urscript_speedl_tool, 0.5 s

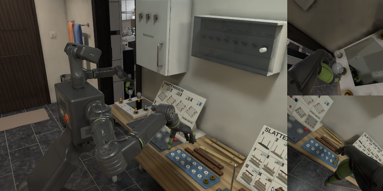R 165 623 924, -1 100 0, 84 1 55, 96, tips 15 -12 123, 21 106 124, 4 106 125, -13 107 122, -28 104 102. L -111 717 1820, 0 100 -1, -68 -1 -74, 24, tips 15 -19 124, 15 -71 125, 6 -45 63, -10 -43 56, -22 -42 51. Base. Camera 831, 0 38 92, 100 0 0

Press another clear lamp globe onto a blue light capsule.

speedl(in_tool([0.000, 0.000, 0.000, 0.00, 0.00, 0.00]), a=5) # right
rq_move(0) # right
set_thumb([0.000, 0.000, 0.000]) # right
set_index([0.000, 0.000, 0.000]) # right
set_middle([0.000, 0.000, 0.000]) # right
set_ring([0.000, 0.000, 0.000]) # right
set_little([0.000, 0.000, 0.000]) # right
speedl(in_tool([-0.020, -0.012, 0.014, 0.00, 0.00, 0.00]), a=5) # left
rq_move(233) # left
set_thumb([0.000, 0.000, 0.000]) # left
set_index([0.000, 0.000, 0.000]) # left
set_middle([0.000, 0.000, 0.000]) # left
set_ring([0.000, 0.000, 0.000]) # left
set_little([0.000, 0.000, 0.000]) # left
set_base([0.000, 0.000, 0.000])
